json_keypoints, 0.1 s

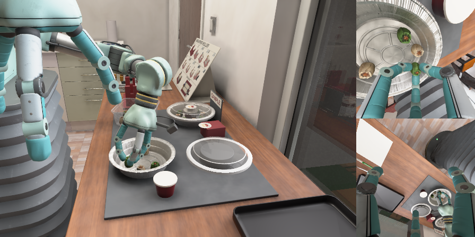R 270 -361 314, 0 0 -100, 0 100 0, 142, tips 0 -82 147, 71 41 147, -71 41 147. L 374 -76 50, -35 -20 -92, 4 -98 20, 18, tips 0 17 146, 15 -8 146, -14 -8 146. Base. Camera 331 -656 425, 27 87 -41, 96 -29 2
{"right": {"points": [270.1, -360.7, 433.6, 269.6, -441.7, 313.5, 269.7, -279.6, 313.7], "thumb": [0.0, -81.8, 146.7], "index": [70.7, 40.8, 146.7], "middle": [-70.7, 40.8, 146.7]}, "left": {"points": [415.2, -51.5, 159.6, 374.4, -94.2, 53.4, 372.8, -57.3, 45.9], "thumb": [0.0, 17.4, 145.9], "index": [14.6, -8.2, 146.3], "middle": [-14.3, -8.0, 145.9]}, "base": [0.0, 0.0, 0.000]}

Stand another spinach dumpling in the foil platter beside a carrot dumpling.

{"right": {"points": [270.2, -360.6, 433.7, 269.6, -441.5, 313.6, 269.8, -279.4, 313.8]}, "left": {"points": [412.6, -52.5, 142.6, 371.7, -88.3, 35.0, 370.7, -65.5, 30.3], "thumb": [0.0, 15.4, 145.2], "index": [11.2, -6.5, 145.0], "middle": [-11.7, -6.5, 144.8]}, "base": [-0.1, 0.0, 0.000]}
